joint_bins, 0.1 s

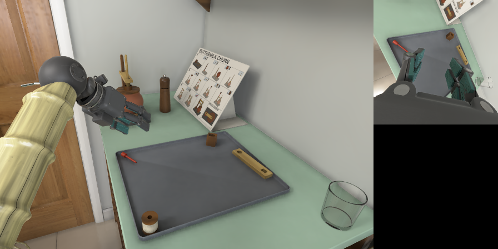R joints 151 100 59 136 80 79 6, 556 -462 215, 71 7 -70, 41 -85 34, 61. Torso joints 638. Base. Camera 235 -982 521, 63 62 -46, 71 -70 3

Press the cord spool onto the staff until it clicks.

127 141 131 127 127 132 125 139 128 128 128 128
